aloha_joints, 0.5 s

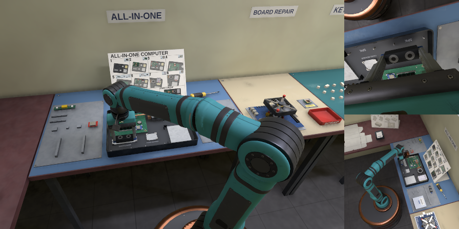R joints -48 -11 116 0 75 39, 382 350 84, 0 -1 -100, -14 99 -1, 75. Camera -293 213 786, 75 -8 -65, -7 -100 3
[-0.831, -0.188, 2.023, -0.005, 1.309, 0.689, 0.68]

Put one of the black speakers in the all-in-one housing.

[-0.878, -0.160, 2.072, -0.001, 1.228, 0.743, 0.59]
